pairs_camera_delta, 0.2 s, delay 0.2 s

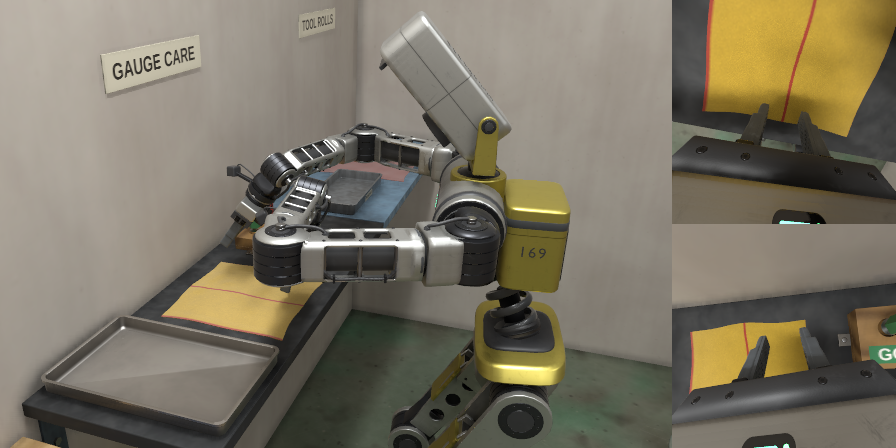R -246 29 1474, -57 71 41, 20 -37 91, 43. L -96 121 1342, -21 87 44, 32 -36 88, 42. Base. Camera 1553, 1 -92 -39

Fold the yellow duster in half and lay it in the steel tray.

R: position x=-47 y=+54 z=-52 rotation rx=-1.3 ry=+4.7 rz=-5.2 grip=-4 | L: position x=-3 y=+3 z=+5 rotation rx=+0.0 ry=+0.5 rz=+0.2 grip=-3 | base forward=+0 left=+0 turn_left=+0.0
